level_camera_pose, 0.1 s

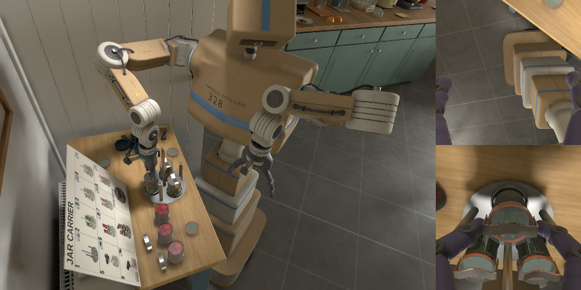R -171 862 679, 1 100 0, -46 0 89, 53, tips 0 -33 145, 0 36 146. L 170 681 537, 0 100 0, -84 0 54, 126, tips 0 75 146, 0 -74 147. Base. Camera 955, 7 70 71, 99 -10 0
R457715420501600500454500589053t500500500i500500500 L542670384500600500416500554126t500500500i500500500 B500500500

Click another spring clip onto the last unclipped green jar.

R457716420501600500454500589038t500532489i500450479
